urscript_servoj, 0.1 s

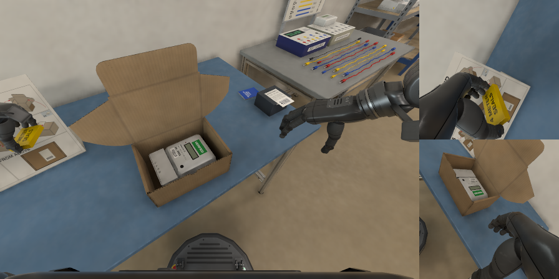R joints 85 81 -68 128 107 -67 -13, 338 -240 1072, 0 0 -100, 51 86 0, 88, tips 15 -5 124, 21 98 125, 4 98 125, -13 99 122, -28 99 105. L joints 36 108 -35 125 62 -63 45, 361 510 1059, -2 30 -96, -97 -25 -5, 72, tips 15 -7 125, 21 -97 126, 4 -92 125, -13 -91 121, -28 -92 108. Torso joints 315. Base. Head 0 50. Camera 79 3 1400, 62 0 -78, 0 -100 0
servoj([1.4855, 1.4210, -1.1851, 2.2344, 1.8691, -1.1608, -0.2224]) # right
rq_move(20) # right
set_thumb([0.015, -0.005, 0.124]) # right
set_index([0.021, 0.098, 0.125]) # right
set_middle([0.004, 0.098, 0.125]) # right
set_ring([-0.013, 0.099, 0.122]) # right
set_little([-0.028, 0.099, 0.105]) # right
servoj([0.6267, 1.8931, -0.6078, 2.1736, 1.0907, -1.0953, 0.7917]) # left
rq_move(63) # left
set_thumb([0.015, -0.007, 0.125]) # left
set_index([0.021, -0.097, 0.126]) # left
set_middle([0.004, -0.092, 0.125]) # left
set_ring([-0.013, -0.091, 0.121]) # left
set_little([-0.028, -0.092, 0.108]) # left
set_torso([0.315])
set_base([0.000, 0.000, 0.0000])
set_head([0.0010, 0.8711])

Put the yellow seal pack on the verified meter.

servoj([1.4865, 1.4167, -1.1852, 2.2343, 1.8663, -1.1622, -0.2183]) # right
rq_move(21) # right
set_middle([0.004, 0.098, 0.126]) # right
servoj([0.6265, 1.8925, -0.6096, 2.1703, 1.0903, -1.0926, 0.7898]) # left
rq_move(102) # left
set_thumb([0.015, -0.022, 0.124]) # left
set_index([0.021, -0.090, 0.128]) # left
set_middle([0.004, -0.084, 0.125]) # left
set_base([-0.006, -0.036, 0.1105])
